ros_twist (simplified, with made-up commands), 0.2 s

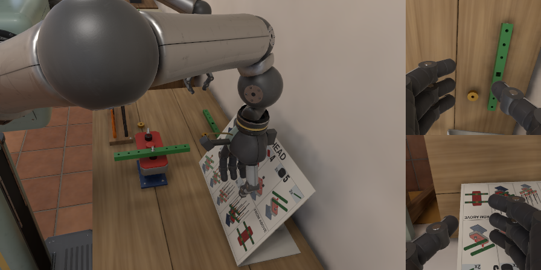R 505 -356 288, -1 1 -100, 0 100 1, 34, tips 0 -26 145, 23 25 147, 0 26 147, -23 25 147. L 616 302 171, -1 0 -100, 100 -1 -1, 40, tips 0 30 145, 23 -28 147, 0 -28 147, -23 -28 147. Base. Camera 259 -762 746, 28 76 -59, 95 -30 8

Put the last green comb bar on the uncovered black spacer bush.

right_twist: {linear: {x: 0.000, y: 0.000, z: 0.000}, angular: {x: 0.00, y: 0.00, z: 0.00}}
right_gripper: {position: 0.034}
right_thumb: {thumb_x: 0.000, thumb_y: 0.000, thumb_z: 0.000}
right_index: {index_x: 0.000, index_y: 0.000, index_z: 0.000}
right_middle: {middle_x: 0.000, middle_y: 0.000, middle_z: 0.000}
right_ring: {ring_x: 0.000, ring_y: 0.000, ring_z: 0.000}
left_twist: {linear: {x: 0.110, y: -0.090, z: -0.181}, angular: {x: 0.00, y: 0.00, z: 0.00}}
left_gripper: {position: 0.040}
left_thumb: {thumb_x: 0.000, thumb_y: 0.000, thumb_z: 0.000}
left_index: {index_x: 0.000, index_y: 0.000, index_z: 0.000}
left_middle: {middle_x: 0.000, middle_y: 0.000, middle_z: 0.000}
left_ring: {ring_x: 0.000, ring_y: 0.000, ring_z: 0.000}
cmd_vel: {linear: {x: 0.000, y: 0.000}, angular: {z: 0.00}}
